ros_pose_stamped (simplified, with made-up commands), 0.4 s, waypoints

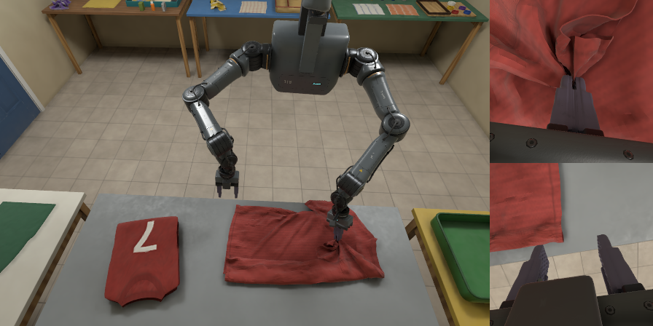R 565 -287 943, 14 1 -99, 7 -100 1, 60. L 642 209 816, 38 13 -92, -56 -76 -33, 2. Base. Camera 1213 -123 1937, -64 -9 -76, -13 99 0
right_pose: {position: {x: 0.5653, y: -0.2868, z: 0.9428}, orientation: {x: -0.997, y: -0.037, z: -0.071, w: 0.000}}
right_gripper: {position: 0.0601}
left_pose: {position: {x: 0.6425, y: 0.2095, z: 0.8165}, orientation: {x: -0.924, y: 0.322, z: -0.161, w: 0.125}}
left_gripper: {position: 0.0023}
base: {forward: 0.0000, left: 0.0000, turn_left: 0.000}

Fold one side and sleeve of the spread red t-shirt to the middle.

right_pose: {position: {x: 0.5644, y: -0.2857, z: 0.9427}, orientation: {x: -0.997, y: -0.038, z: -0.071, w: 0.001}}
left_pose: {position: {x: 0.6425, y: 0.2095, z: 0.8145}, orientation: {x: -0.928, y: 0.311, z: -0.162, w: 0.130}}
left_gripper: {position: 0.0264}
base: {forward: 0.0000, left: 0.0000, turn_left: 0.001}
